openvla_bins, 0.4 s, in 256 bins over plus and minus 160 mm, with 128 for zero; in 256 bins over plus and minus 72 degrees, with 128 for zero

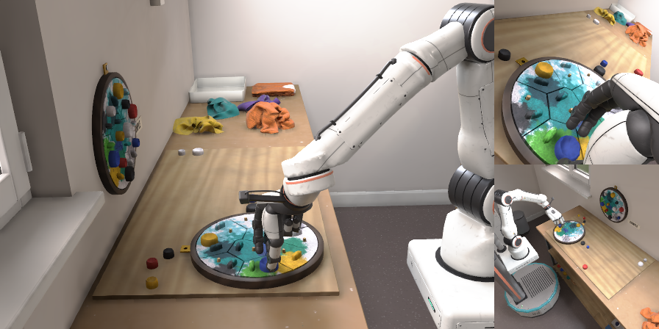R 47 200 1132, -7 92 39, -18 -39 90, 45, tips 22 32 176, 34 98 178, 8 98 177, -14 58 86, -31 57 78. Base. Camera 679, -4 -93 -37

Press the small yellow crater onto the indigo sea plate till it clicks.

71 117 119 128 118 121 96 128 130 128 128 128 128 128 128 129 128 127 132 128 128 131 128 128 128
